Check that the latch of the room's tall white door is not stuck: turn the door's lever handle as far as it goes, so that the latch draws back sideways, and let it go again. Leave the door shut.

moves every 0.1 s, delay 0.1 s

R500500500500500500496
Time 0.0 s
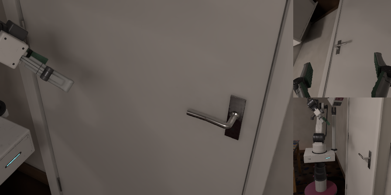C541 R457643425566572521448523582126e319603495

R504502501496498500500
R510505502490495500488
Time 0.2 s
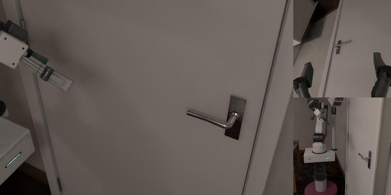C541 R457643425566572521448523582122e319604495

R520510504481490501500
R531515506472484501483
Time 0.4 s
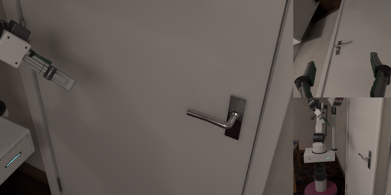C541 R459643426565573519445528579112e318603494

R542520509466478501500
R551524511463471501478
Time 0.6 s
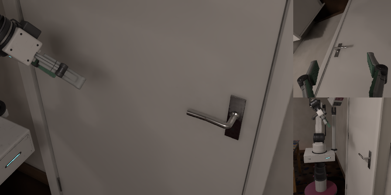C541 R464646427563576514439538569100e317602489

R559527514464466501500
R565531516466461501475
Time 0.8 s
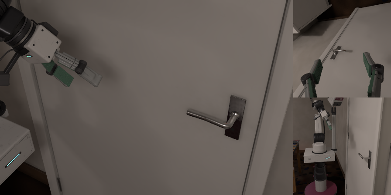C541 R472650428561579508429550550087e317600481

R569534518471457500500
R571537520475454499473
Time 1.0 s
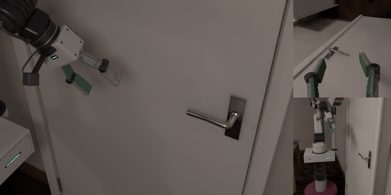C541 R481654431559581506421556525072e323596473

R572539521480453498500
R572541522483452497485
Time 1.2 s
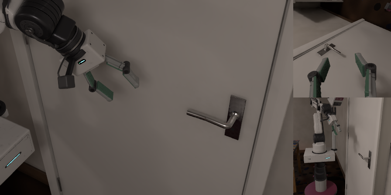C541 R492660434557581509418558498055e333592467

R571544523486453497500
R569546524488454496500
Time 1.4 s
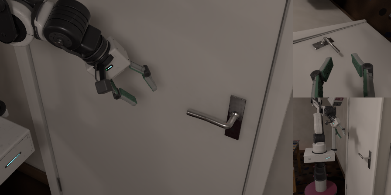C541 R506668438555582518425557467046e353588460

R564546523491457496500
R556543522493462496500
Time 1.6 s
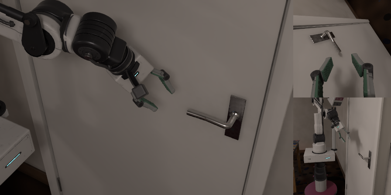C541 R514673441552582524433556451046e360587458

R544537518495469496500
R532529514496477497500
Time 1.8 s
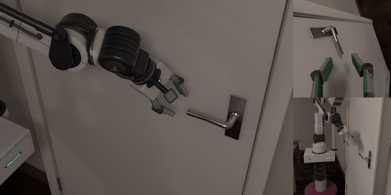C541 R523680445548582531446555437046e374588455

R520519510498485498500
R511510505
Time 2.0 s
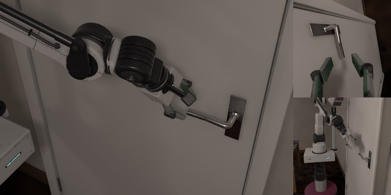C541 R528685447545582535455555429046e383589453

hold
hold
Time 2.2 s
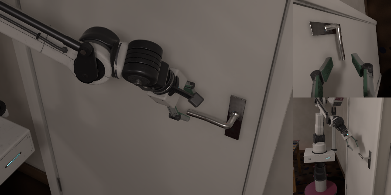C541 R530686448544582536459555427046e387590452

hold
R501502501
R506509503
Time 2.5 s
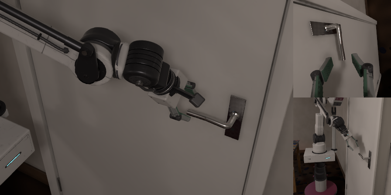C541 R530686448544582537459555427046e388590452

R512517507
R519527511
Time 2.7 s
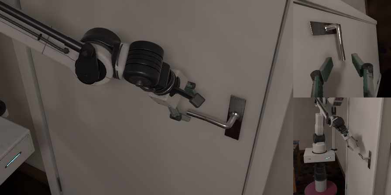C541 R530687448544582537459555427046e388590452

R523533513
R522534514
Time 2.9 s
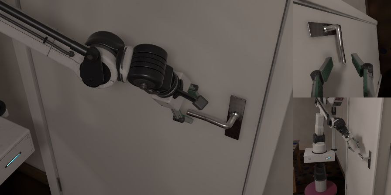C541 R533690449544582537459555427046e392591451

R519531513
R515524511
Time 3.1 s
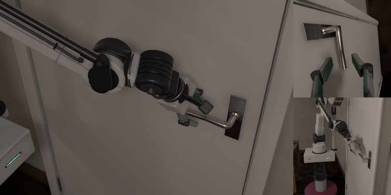C541 R536696451544582537459555427046e397593451

R510518508
R506511505
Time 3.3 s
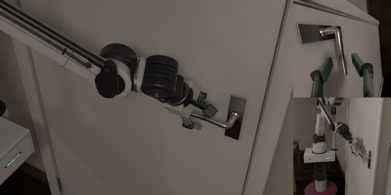C541 R539700453544582537459555427046e401594451

hold
hold
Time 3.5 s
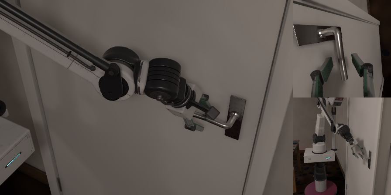C541 R540702454544582537459555427046e403595451

R501501500500500500460
R500500500500500500460
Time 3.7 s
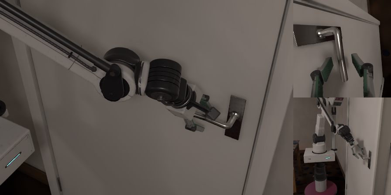C541 R540703455544582537459555427046e403595451

R500500500500500500460
R500500500500500500463
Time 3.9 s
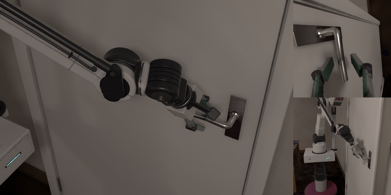C541 R540703455544582537459555427037e404595450

hold
hold
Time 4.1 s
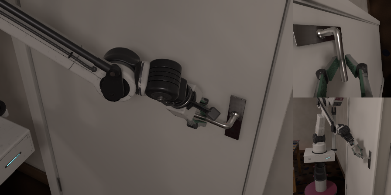C541 R540703455544582537459555427011e403595451

hold
hold
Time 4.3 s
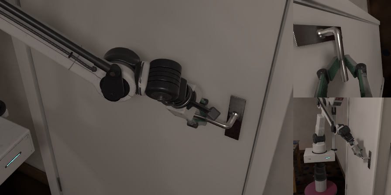C541 R540703455544582537459555427011e403595451

hold
hold
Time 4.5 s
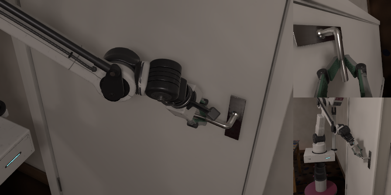C541 R540703455544582537459555427010e403595451

R501503500497499496500
R501506501495499492500
R503510502492499486500
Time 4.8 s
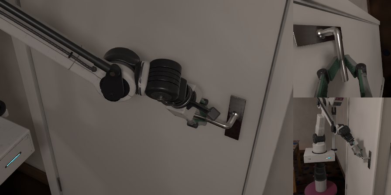C541 R540703455545582536459555427010e403595451

R504512502489499482500
R505514502488499479500
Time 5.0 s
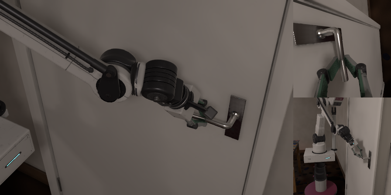C541 R541704455550580534462555425010e402594451

R506515501487499478500
R507515500487499477500
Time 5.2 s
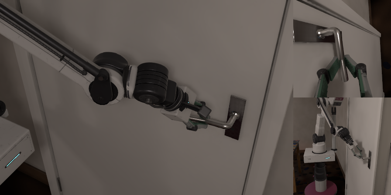C541 R541706455558576529468554422010e401594452

R508515500487499478500
R509514499486499478500
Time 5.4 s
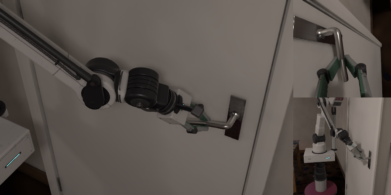C541 R541709454567570524474552419010e401594452

R509514499486499478500
R509512499487499480500
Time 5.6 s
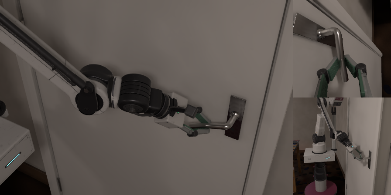C541 R542711454575563519480549415010e403595453

R509511499489499482500
R508509499491499486500
